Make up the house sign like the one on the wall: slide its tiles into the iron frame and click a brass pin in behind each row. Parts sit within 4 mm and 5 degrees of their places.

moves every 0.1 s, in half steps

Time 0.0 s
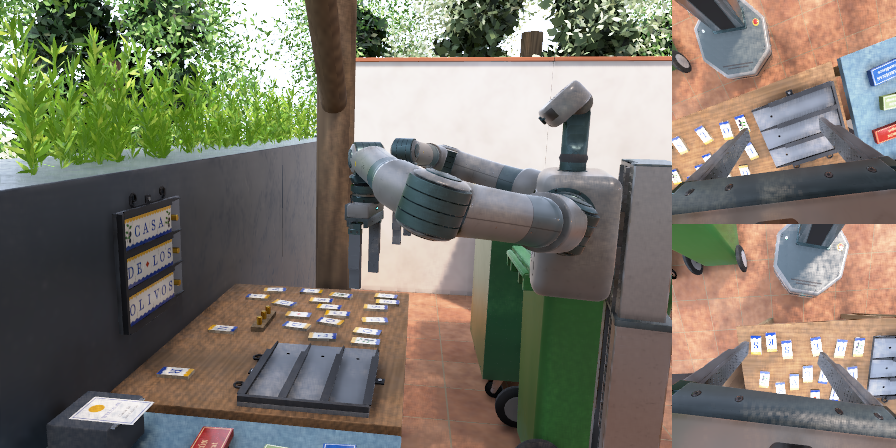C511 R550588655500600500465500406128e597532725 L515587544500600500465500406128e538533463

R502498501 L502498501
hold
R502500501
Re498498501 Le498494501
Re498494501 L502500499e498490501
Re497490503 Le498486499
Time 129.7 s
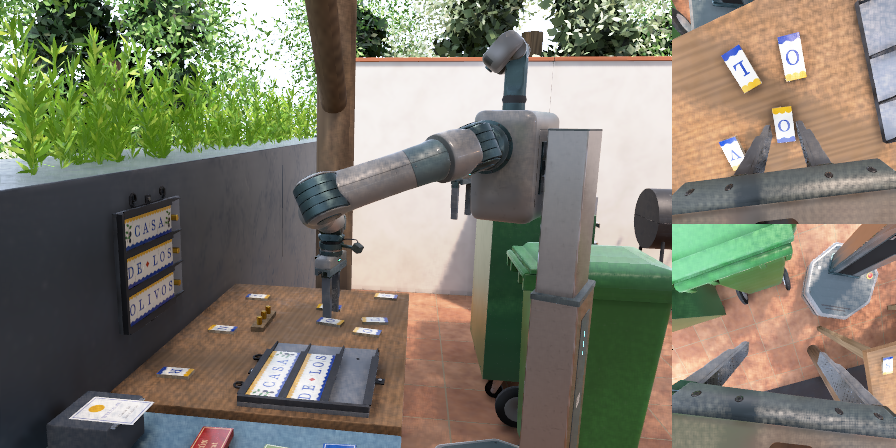C511 R620588763500600500444500417128e703516782 L497637624500600500463500407046e491542543

L501510497500502500500
L503520496500504500500e498504508
L503528496
L502528499
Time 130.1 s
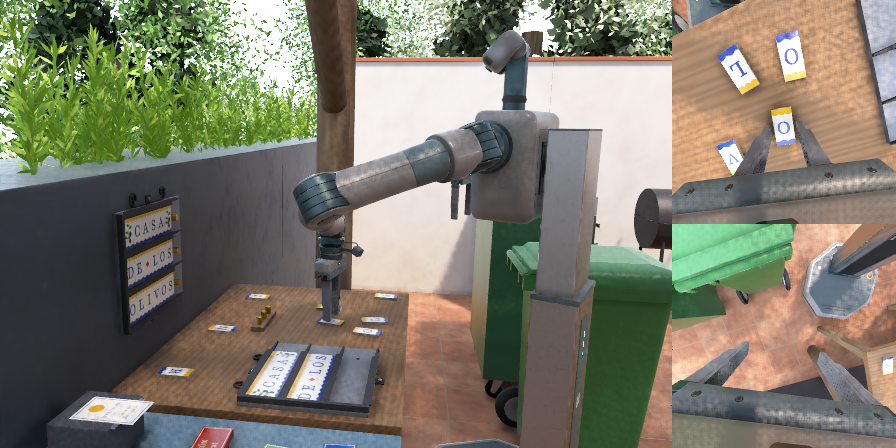C511 R620588763500600500444500417128e703516782 L497640624500600500462500408046e491543544

L502524499
L502516499
L501508497
hold
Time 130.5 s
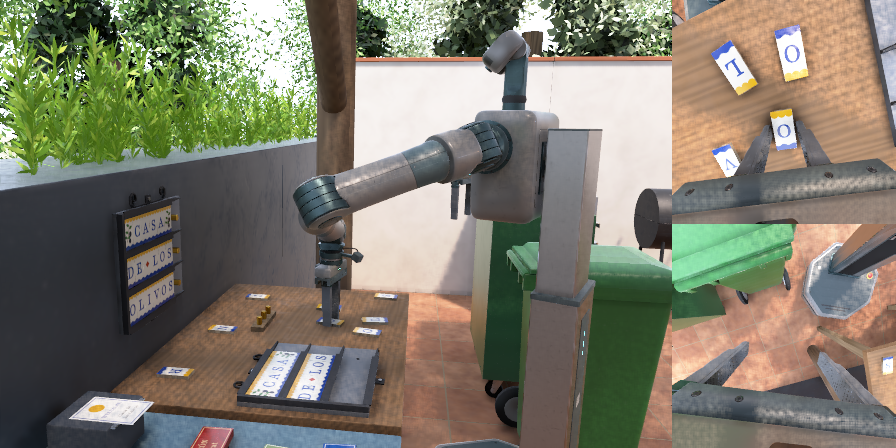C511 R620588763500600500444500417128e703516782 L497643624500600500462500408046e491544545

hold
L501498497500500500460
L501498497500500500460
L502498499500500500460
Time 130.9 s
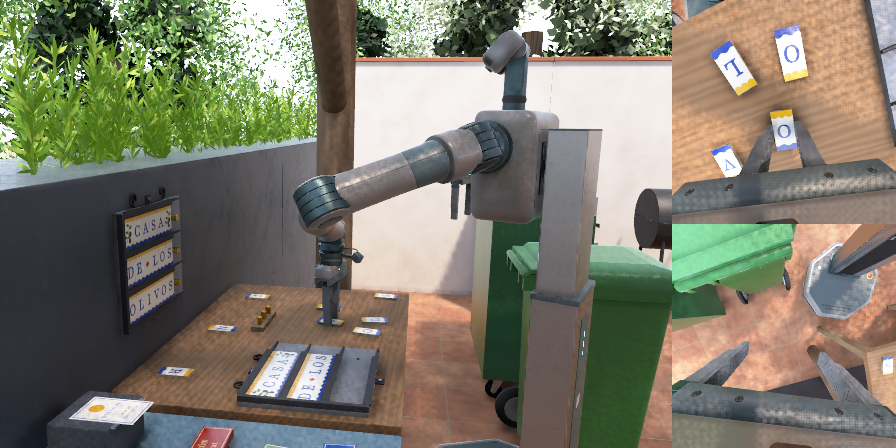C511 R620588763500600500444500417128e703516782 L497643624500600500462500408037e491544545

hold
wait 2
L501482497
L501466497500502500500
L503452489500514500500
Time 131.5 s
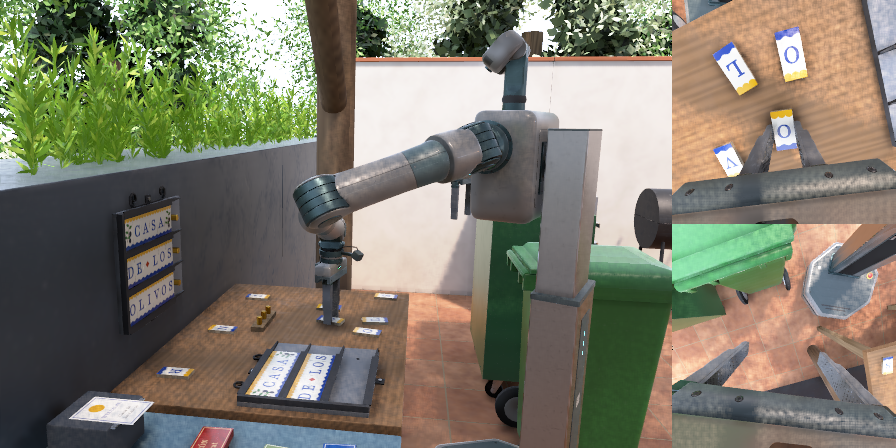C511 R620588763500600500444500417128e703516782 L497641624500600500461500408037e491543544

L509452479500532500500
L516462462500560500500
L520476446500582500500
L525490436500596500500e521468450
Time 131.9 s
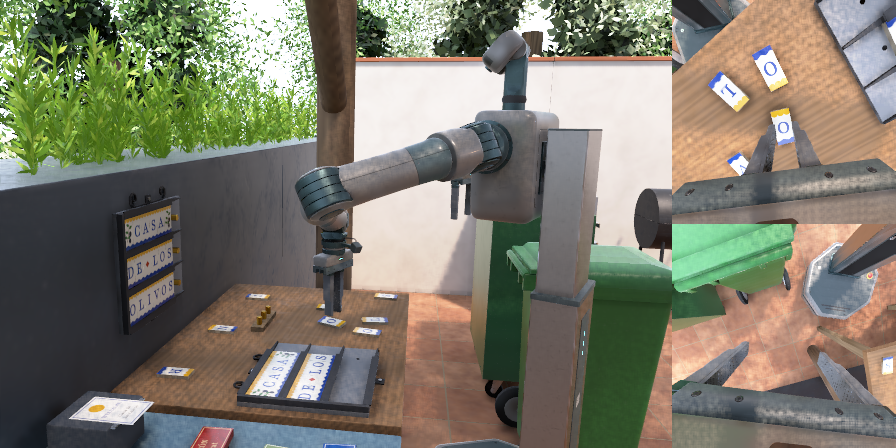C511 R620588763500600500444500417128e703516782 L499634618500600500435500424014e493538538

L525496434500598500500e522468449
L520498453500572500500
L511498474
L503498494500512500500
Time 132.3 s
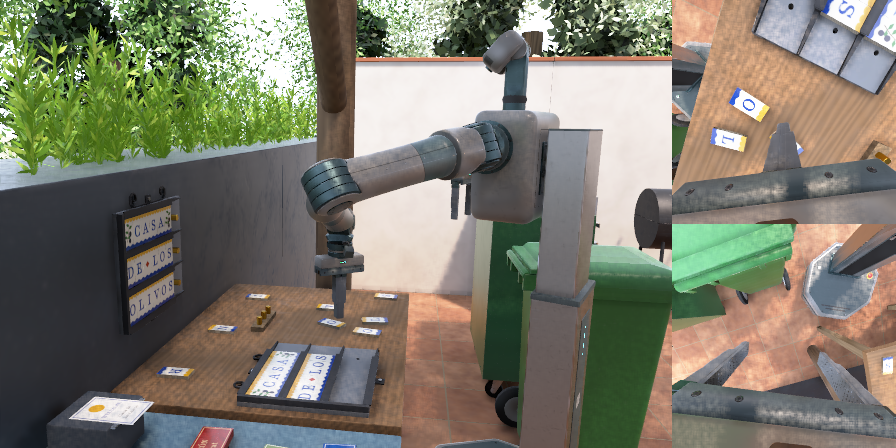C511 R620588762500600500444500417128e703516782 L502634609500600500408500461000e496534531

hold
L502500499
L502498499500500500540
L500498500500496500540
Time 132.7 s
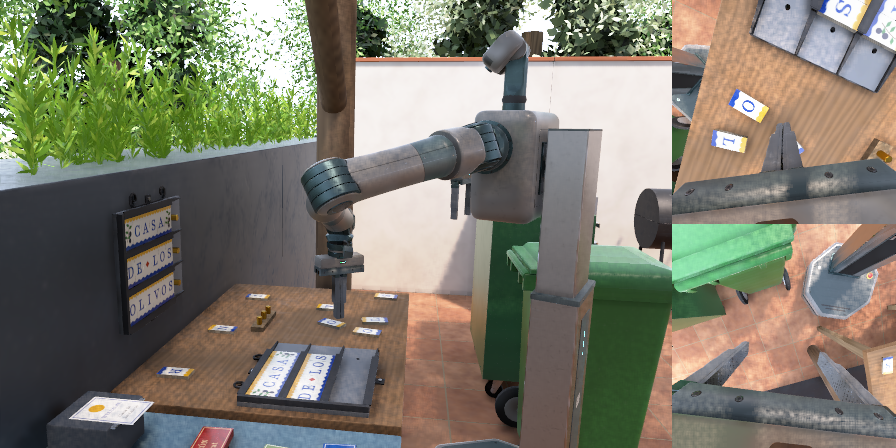C511 R620588763500600500444500417128e703516782 L502634610500600500408500462016e496534531

L498498505500490500530
L495500512500478500500
L494500519500468500500
L491502525500460500500
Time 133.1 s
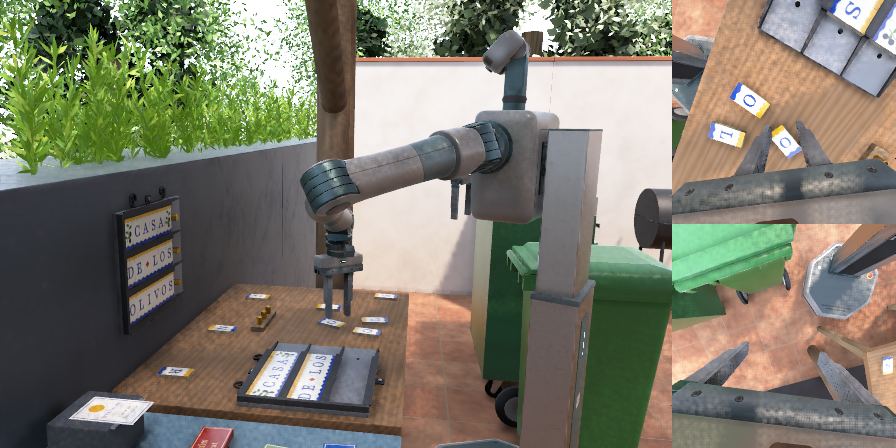C511 R620588762500600500444500417128e703516782 L501634611500600500413500452046e495535533

L488504532500456500500
L488508532500456500500
L488508532500456500500
L492508527501460502500
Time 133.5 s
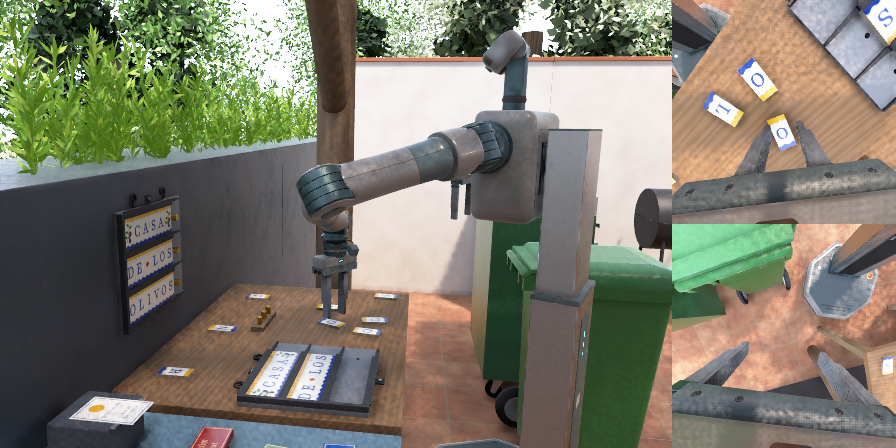C511 R620588763500600500444500417128e703516782 L499635616500600500426500433046e493538538

L492508523501464502500
L495506516501472502500
L497504511500480500500
L498502505500488500500
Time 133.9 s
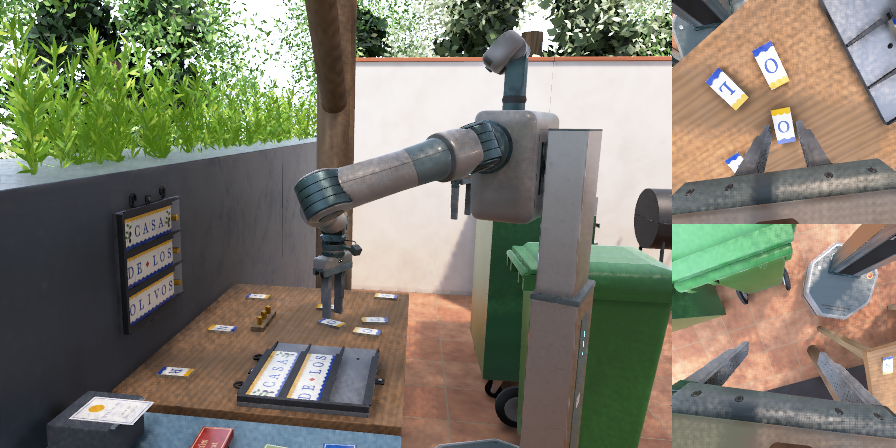C511 R620588763500600500444500417128e703516782 L498636621500600500443500418046e492540541

hold
hold
hold
L502510499
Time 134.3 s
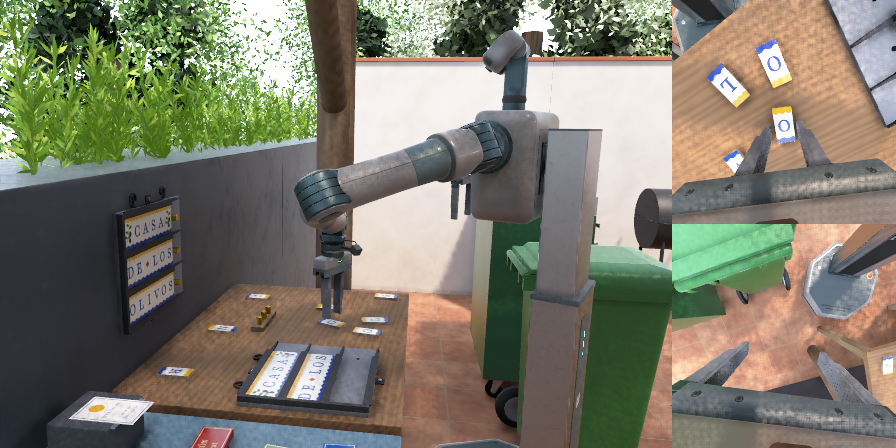C511 R620588763500600500444500417128e703516782 L497637621500600500445500417046e492540541

L503520496
L503528496e498508508
L501528497
L502522499
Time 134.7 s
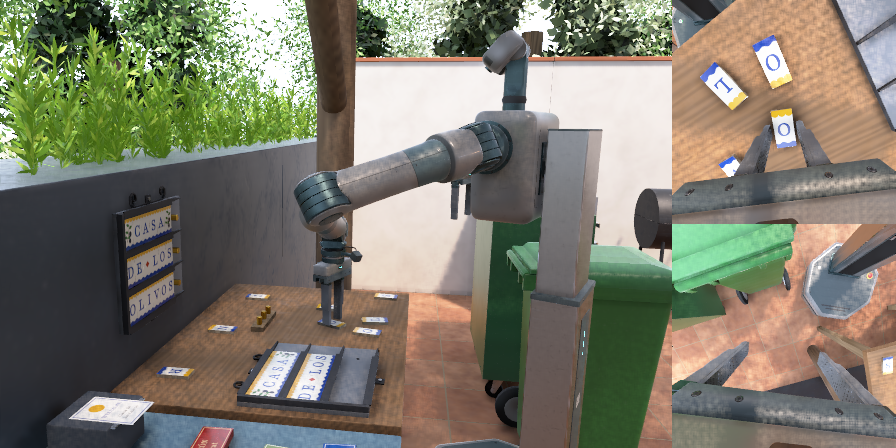C511 R620588763500600500444500417128e703516782 L498641621500600500445500417046e492542542

L500516500
hold
hold
hold
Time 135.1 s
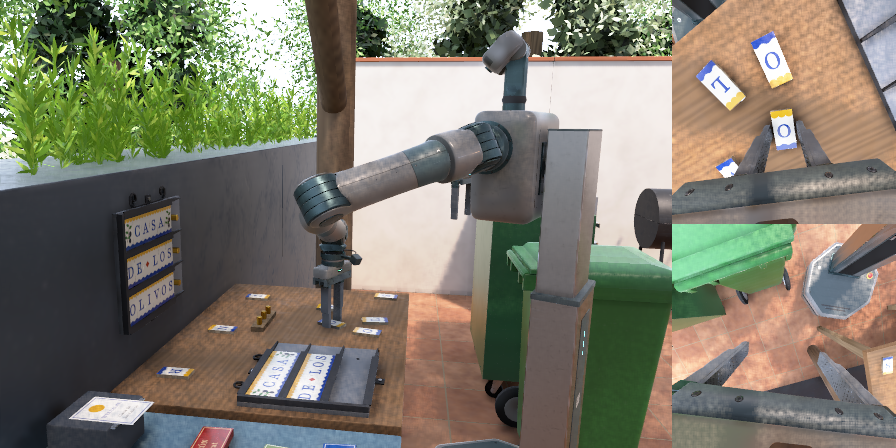C511 R620588763500600500444500417128e703516782 L497643621500600500445500417046e492543543

L502498499500500500460
L502498499500500500460
L502498499500500500463
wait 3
L501484497
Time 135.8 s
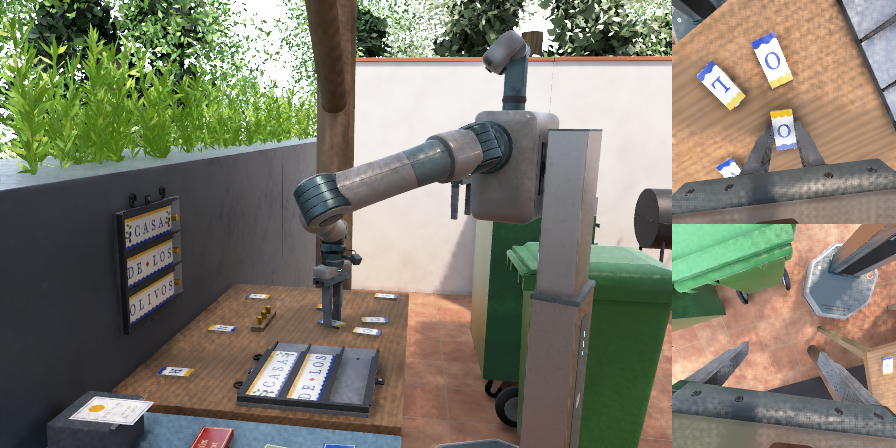C511 R620588763500600500444500417128e703516782 L498643621500600500445500417037e491543543

L503468496500504500500
L505454488500516500500
L509452479500534500500
L516460462500562500500
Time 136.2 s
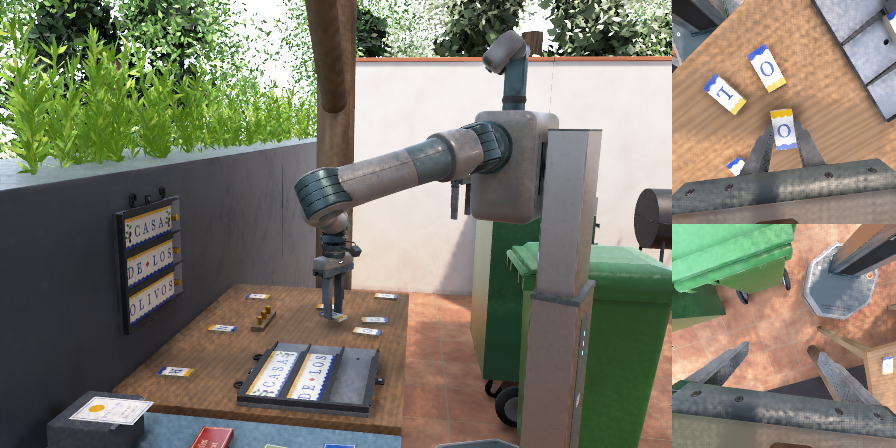C511 R620588763500600500444500417128e703516782 L498636619500600500434500425037e492539540

L522474445500586500500
L525488434500598500500
L527496428500604500500e529470445
L527498428500604500500e531468444
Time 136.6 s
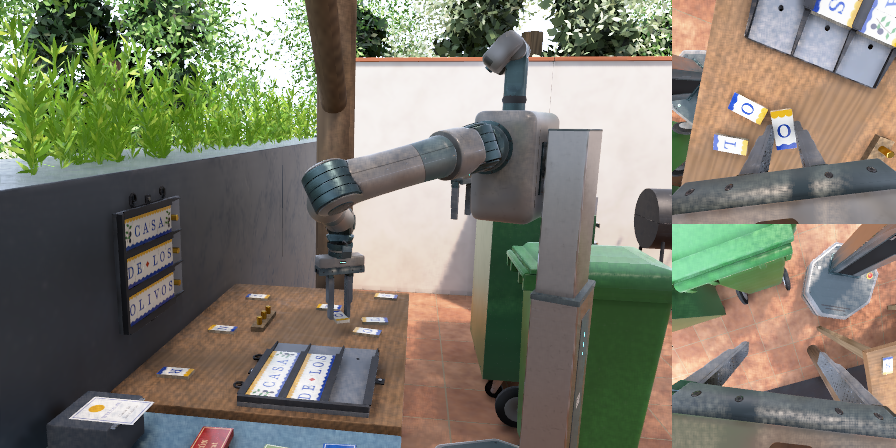C511 R620588762500600500444500417128e703516782 L503634607500600500403500474037e496534530

L530498429500604500500
L528498430500604500500
L530498429500606500500
L529500427498606501500
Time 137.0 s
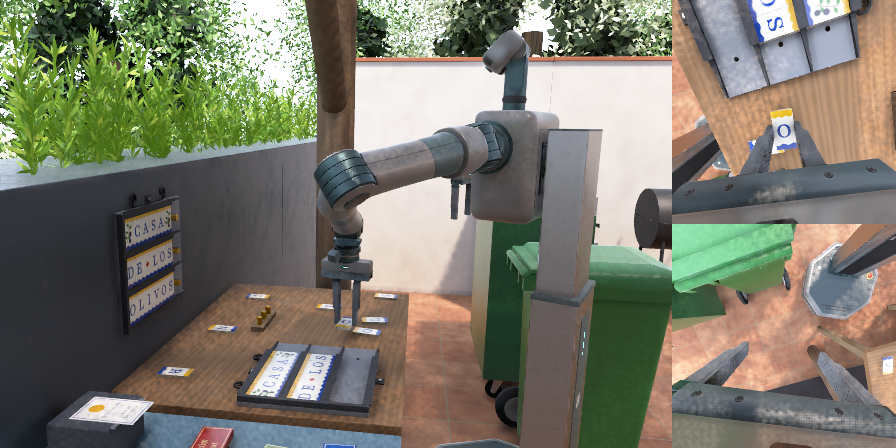C511 R620588762500600500444500417128e703516782 L507634595500600500407500537037e503529520

L530500429500606500500
L528504430500604500500
L527506433500604500500
L524508439500606500500
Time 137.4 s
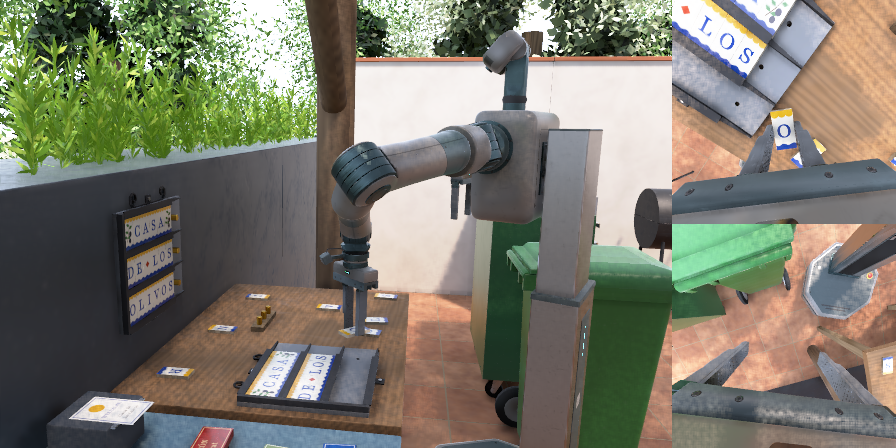C511 R620588762500600500444500417128e703516782 L512635583500600500448500585037e512525510

L520510446498604501500
L517510456500594500500
L515508465500582500500
L512506473500562500500
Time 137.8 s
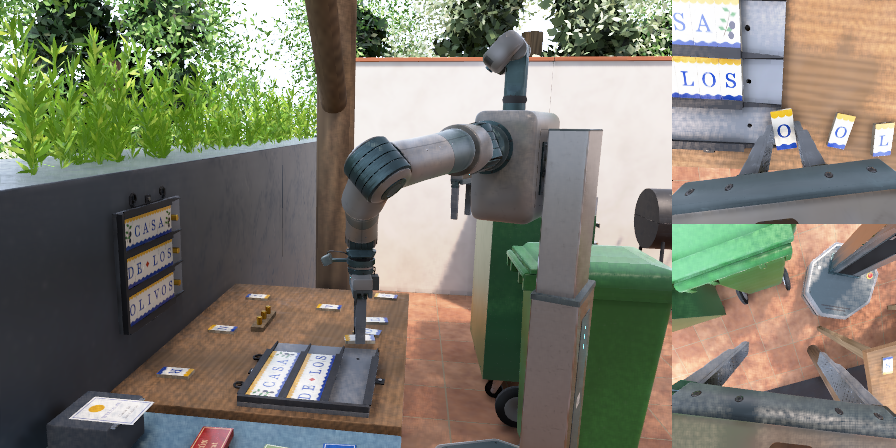C511 R620588762500600500444500417128e703516782 L515636576500600500501500600037e518523505

L508502482500542500500
L506500490500522500500
hold
hold
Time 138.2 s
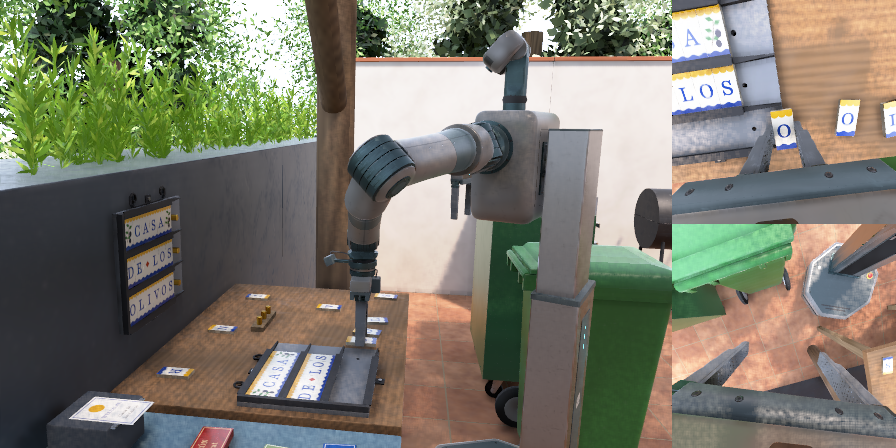C511 R620588762500600500444500417128e703516782 L516637574500600500515500599037e520522504

hold
L498508492
L496516484
L495520473
L494516464
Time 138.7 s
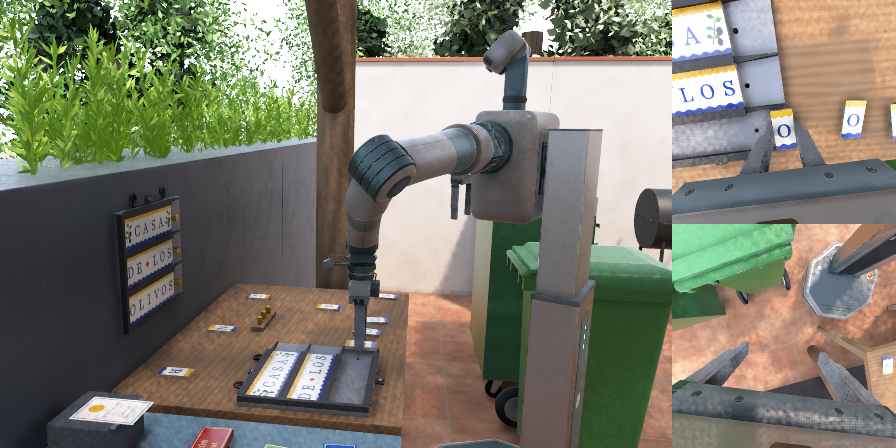C511 R620588762500600500444500417128e703516782 L515639572500600500515500599037e520522503

L494508455
L492502447
L493500445
Re498498501 L494498447e540482473
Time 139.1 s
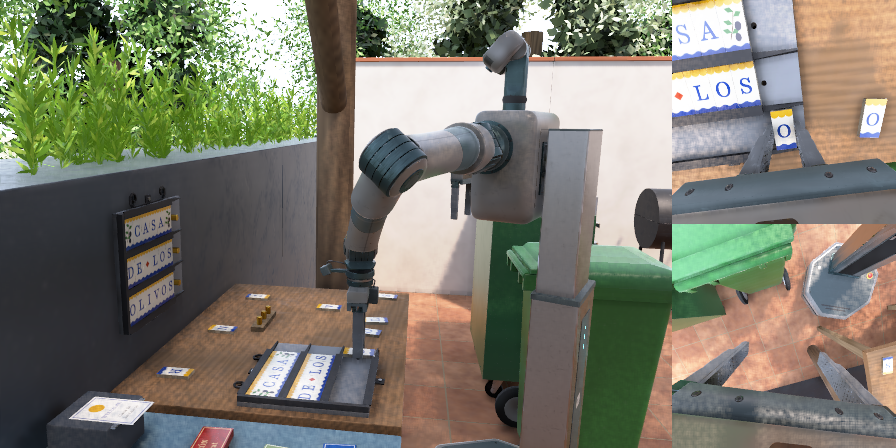C511 R620588762500600500444500417128e703516782 L514640563500600500515500599037e525518499

L494498455
L496498468501500502510
L498500480500500500509
hold
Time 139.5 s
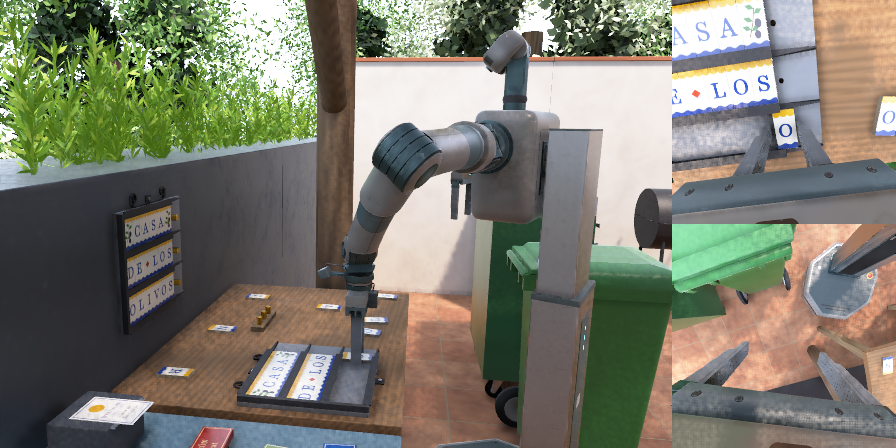C511 R620588762500600500444500417128e703516782 L513640557500600500515500599047e530516496

hold
hold
hold
L503484501
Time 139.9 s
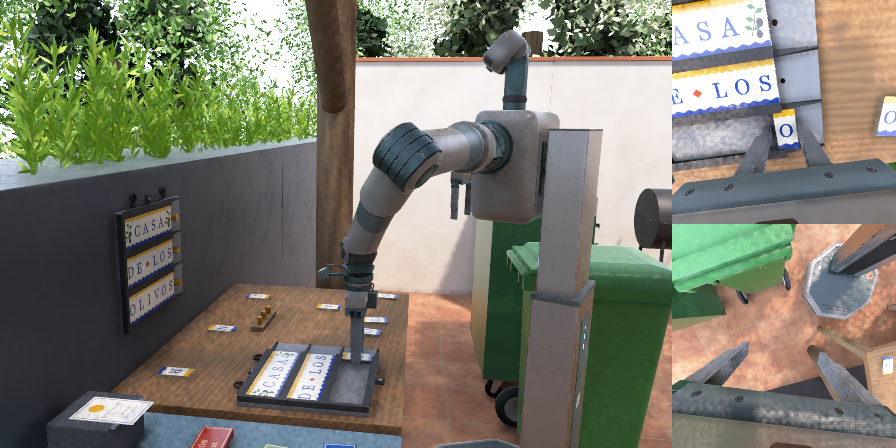C511 R620588762500600500444500417128e703516782 L513640557500600500515500599046e530516496

L503468505
L509460529
L515464560501498502500
L522476590500496500500
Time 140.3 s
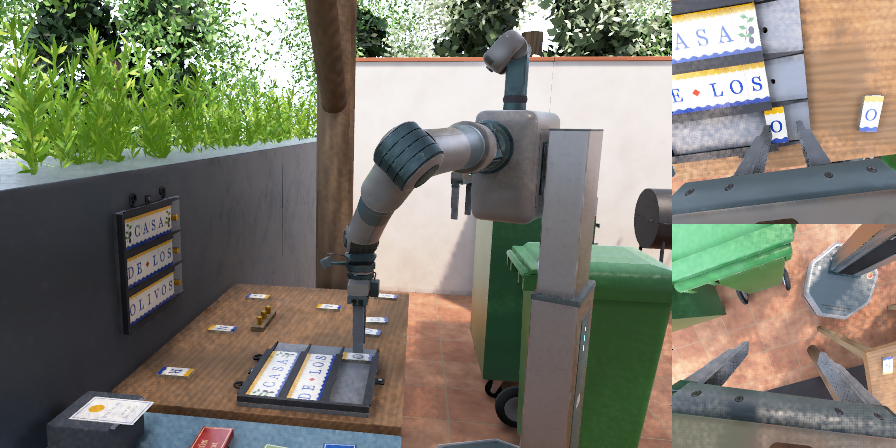C511 R620588762500600500444500417128e703516782 L514634563500600500514500599046e531516496

L525488609500494500500
L529496616500494500500
L531500620500494500500
L531498620500492500500
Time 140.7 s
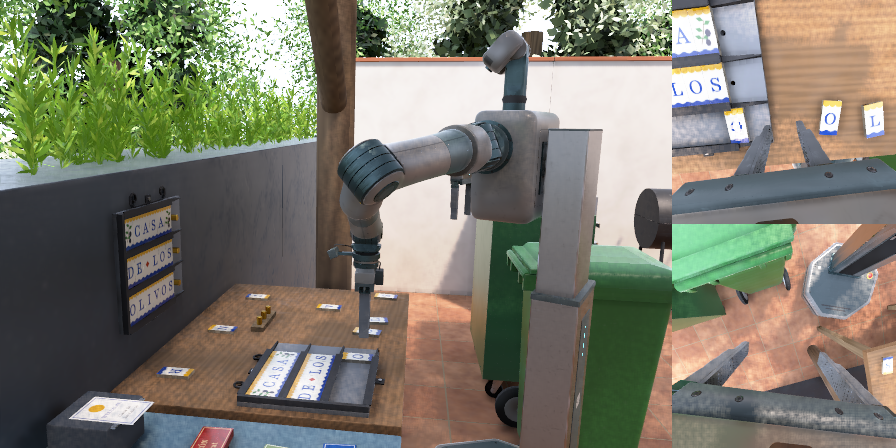C511 R620588762500600500444500417128e703516782 L519634584500600500511500599046e515524507

L531498620500492500500e398554613
L531498620500492500500
L528500619500494500500
L528502619500494500500
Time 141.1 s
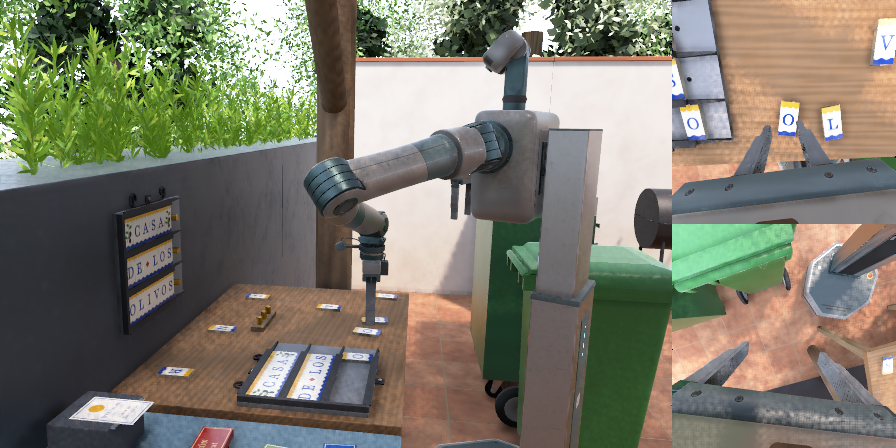C511 R620588763500600500444500417128e703516782 L524634605500600500506500600046e498534529

L529504616502494499500
L528510605502494499500
L524512590500494500500
L518512566
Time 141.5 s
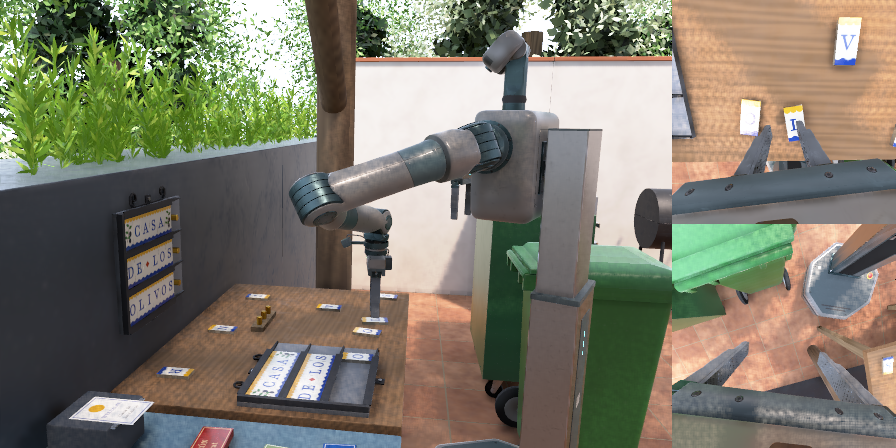C511 R620588763500600500444500417128e703516782 L528636623500600499502501600046e488544551

L511508544
L508504523503498501500e491506530
hold
hold
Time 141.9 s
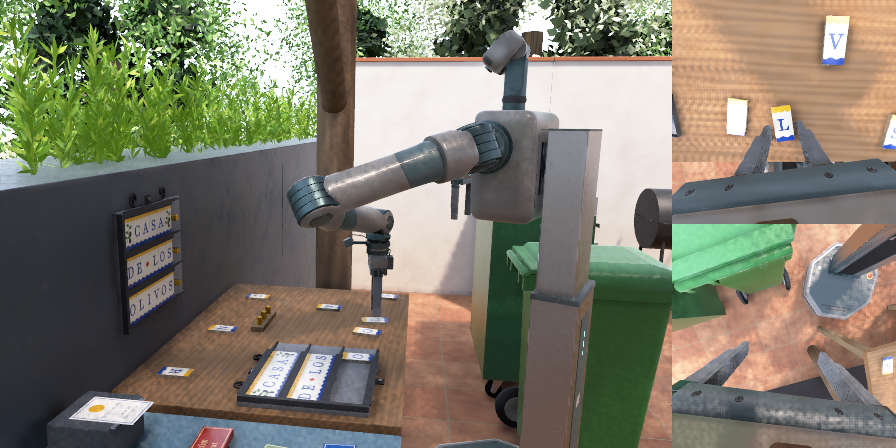C511 R620588763500600500444500417128e703516782 L529636628500600500501500600046e486546559

hold
L498510496
L495522496500502500500
L495530496
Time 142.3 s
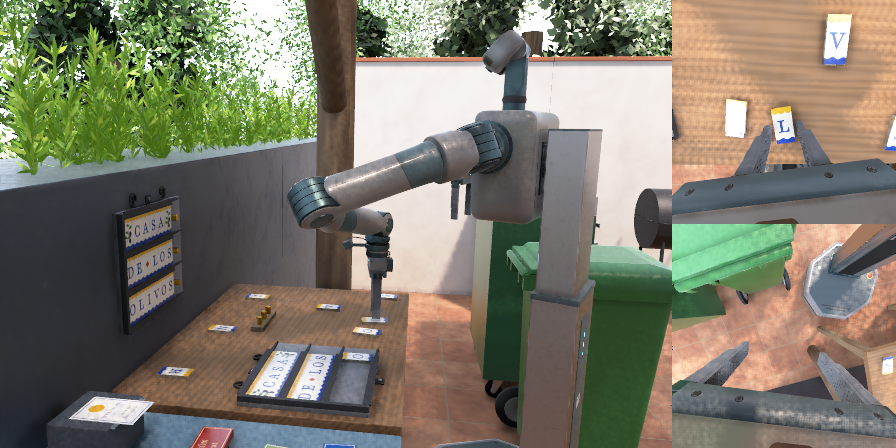C511 R620588763500600500444500417128e703516782 L529639628500600500502500600046e486547558

L498530496
L501522497
L501516497
hold
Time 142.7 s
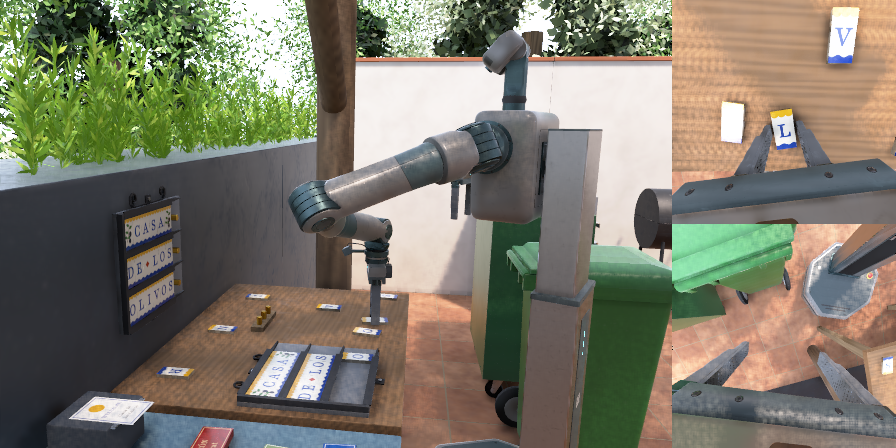C511 R620588763500600500444500417128e703516782 L528643627500600500502500600046e487549558

hold
hold
L502500499500500500460
L502500499500500500460
L502500499500500500460
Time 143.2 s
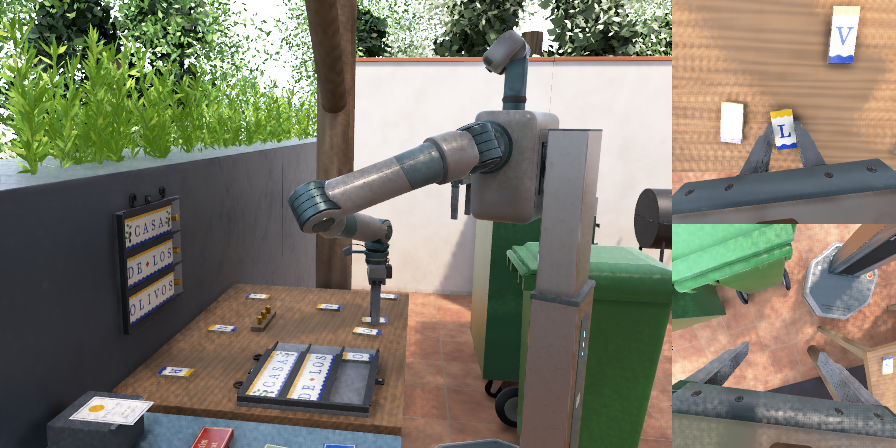C511 R620588763500600500444500417128e703516782 L529643628500600500502500600037e487549559

L499498498500500500490
L499498498500500500490
L499498498500500500490
L502500499
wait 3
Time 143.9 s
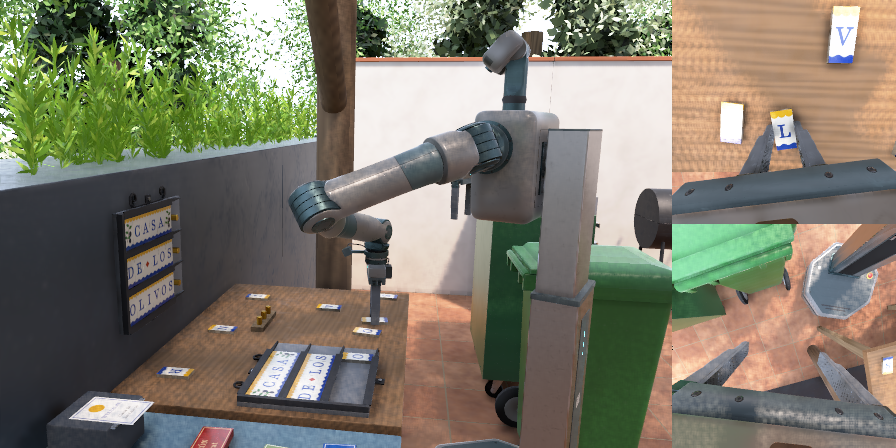C511 R620588763500600500444500417128e703516782 L528643628500600500502500600037e487549559

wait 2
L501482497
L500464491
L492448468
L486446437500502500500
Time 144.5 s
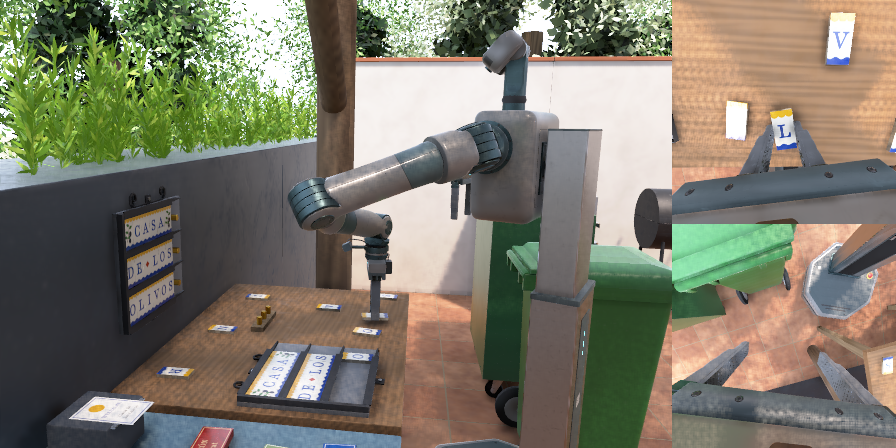C511 R620588763500600500444500417128e703516782 L528640627500600500502500600037e487546556

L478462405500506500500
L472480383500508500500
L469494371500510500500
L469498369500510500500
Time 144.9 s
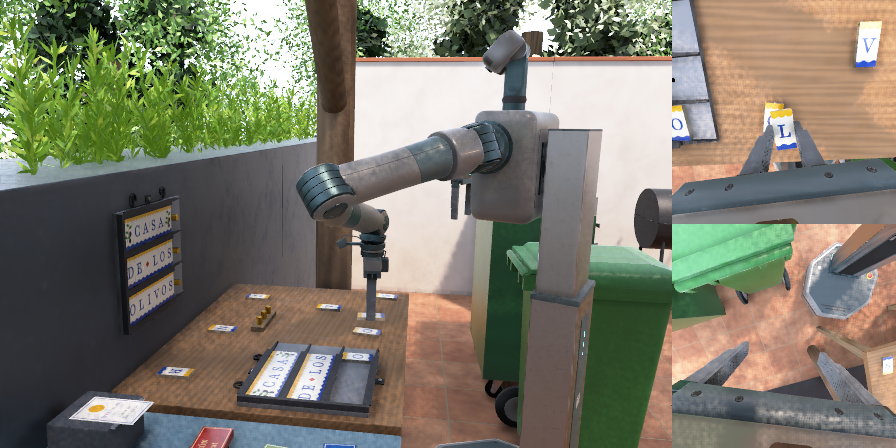C511 R620588762500600500444500417128e703516782 L523634608500600500506500600037e495536533

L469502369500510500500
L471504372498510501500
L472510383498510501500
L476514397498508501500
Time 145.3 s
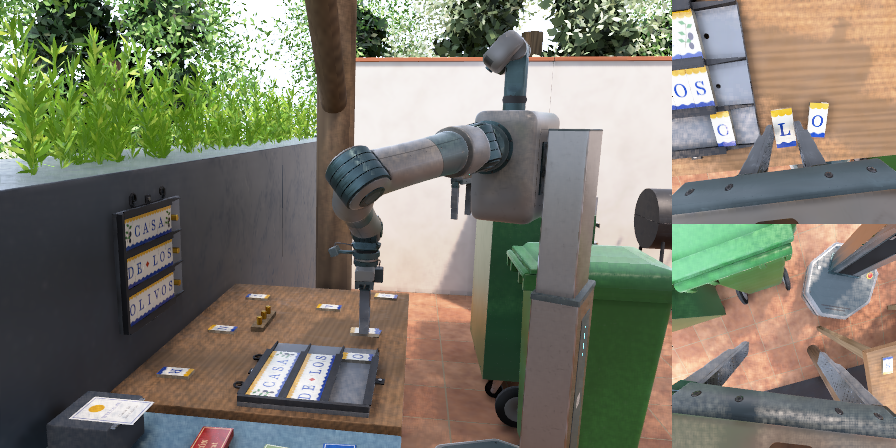C511 R620588762500600500444500417128e703516782 L518634585500600500513500599038e511526511

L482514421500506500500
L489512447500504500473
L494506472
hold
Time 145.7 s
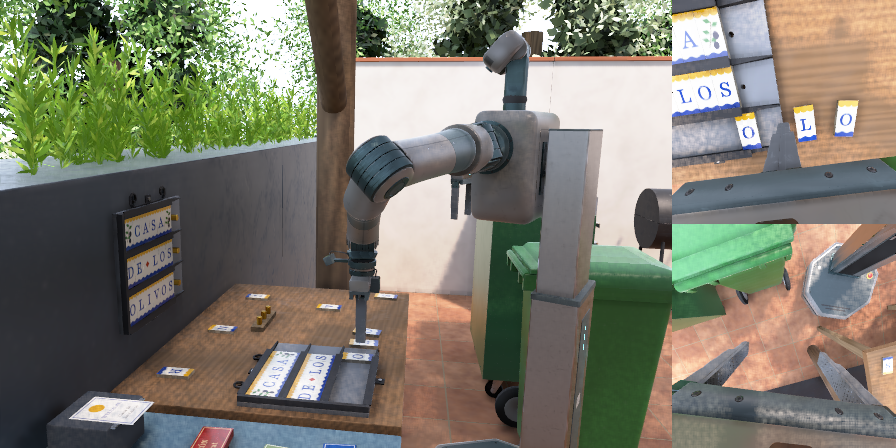C511 R620588762500600500444500417128e703516782 L515637574500600500516500599000e519522504

hold
hold
L504486503500500500540
L506476511500498500540
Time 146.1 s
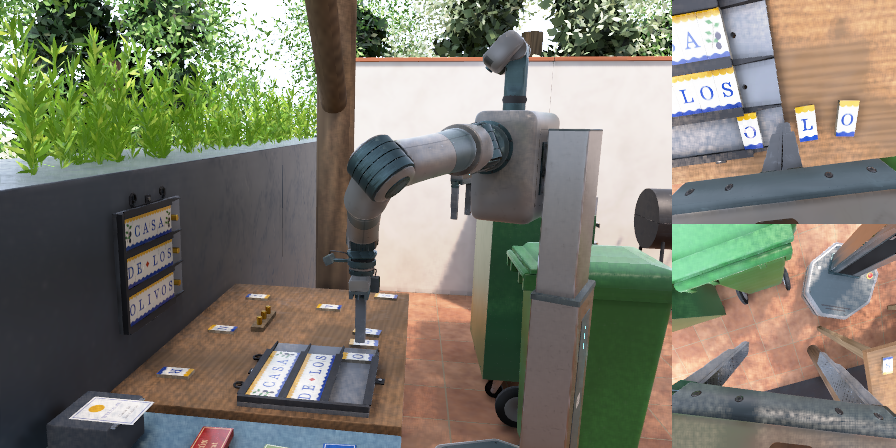C511 R620588762500600500444500417128e703516782 L515636574500600500516500599016e519522504

L513482536500498500540
L518498558500496500515
L517512561
L514514547
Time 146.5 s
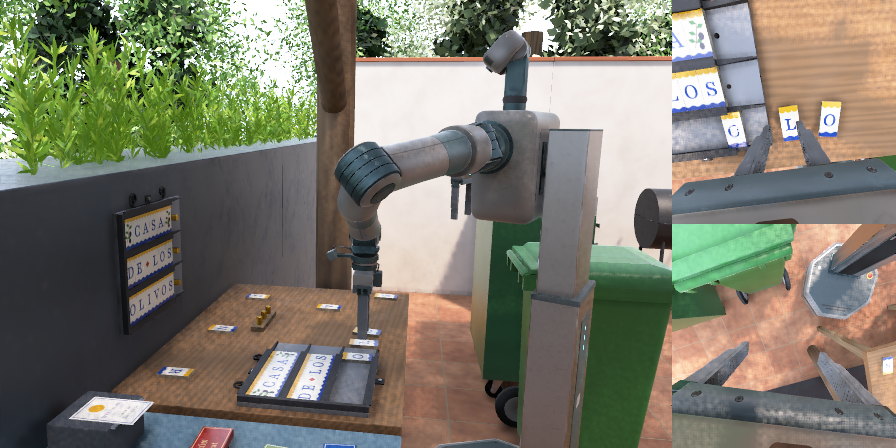C511 R620588763500600500444500417128e703516782 L518636583500600500514500599046e513525509

L510508526
hold
L504500500
hold
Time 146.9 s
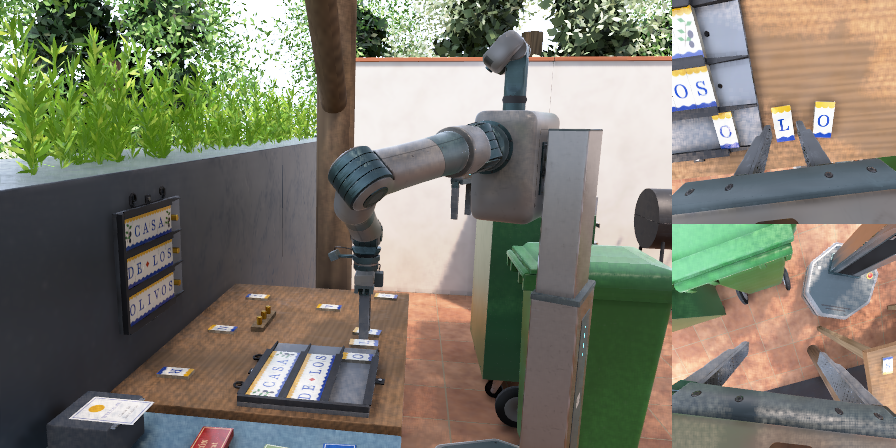C511 R620588762500600500444500417128e703516782 L519636585500600500514500599046e510528512

hold
L497510499
L496520497
L496528497
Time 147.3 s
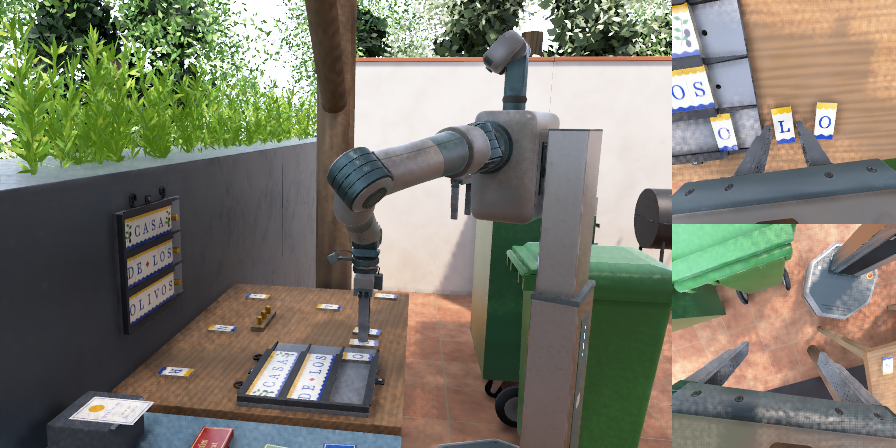C511 R620588763500600500444500417128e703516782 L518639585500600500514500599046e510528513

L499528498
L500522500
L502516499
hold
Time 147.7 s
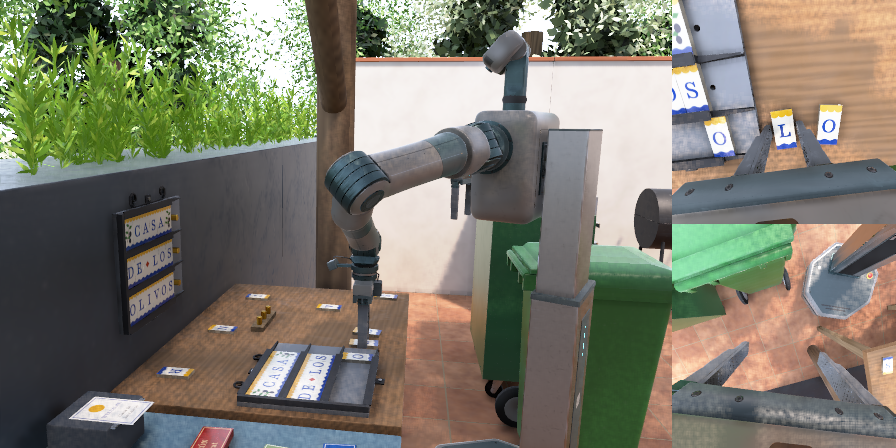C511 R620588762500600500444500417128e703516782 L518643585500600500514500599046e509530514

hold
hold
L502500499501500502460
L502500499501500502460
L502500499500500500463
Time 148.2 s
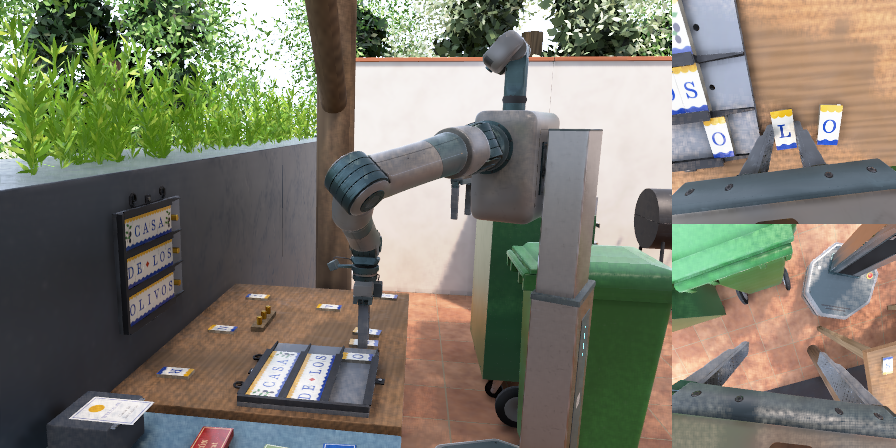C511 R620588762500600500444500417128e703516782 L518643585500600500514500599037e509530514

hold
hold
hold
L500486500
L501472497
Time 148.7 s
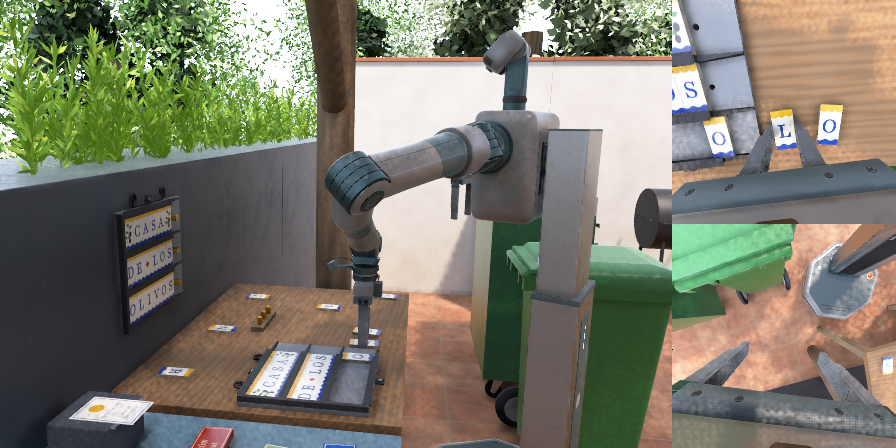C511 R620588762500600500444500417128e703516782 L518643585500600500514500599037e509530514

L497452486
L495444473500502500500
L491462455
L488490445500502500500
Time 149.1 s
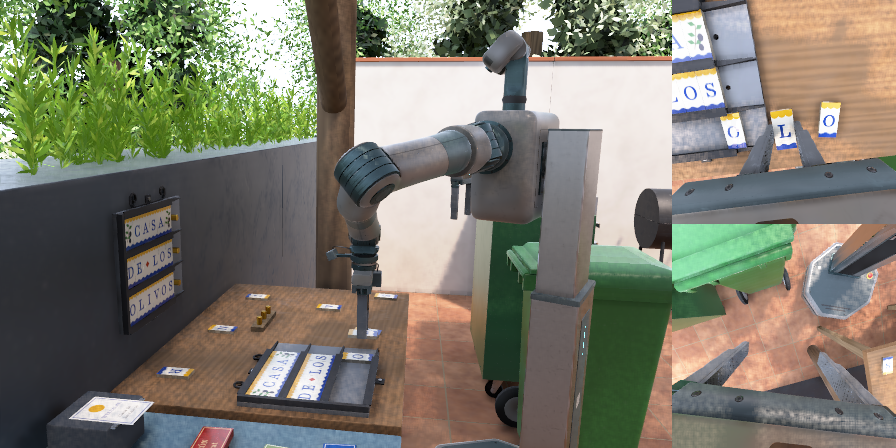C511 R620588762500600500444500417128e703516782 L517635581500600500514500599037e514525508

L490510448500502500500
L491514462
L496508480
hold
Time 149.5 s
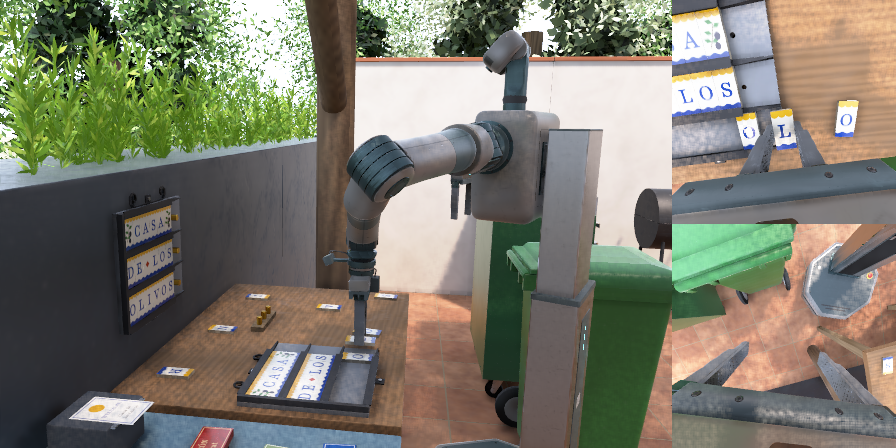C511 R620588762500600500444500417128e703516782 L515637574500600500515500599037e519522504

hold
hold
L501508493
L501516486
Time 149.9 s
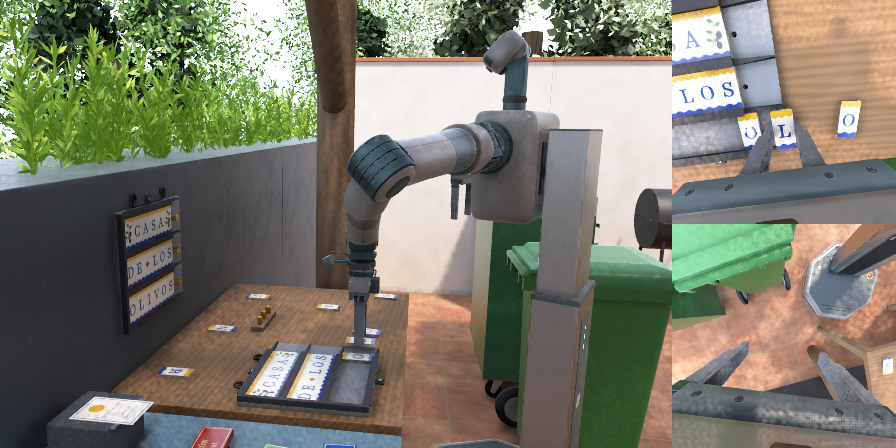C511 R620588762500600500444500417128e703516782 L515637573500600500515500599037e519522504

L499520473
L498518462
L496510455
L495504448
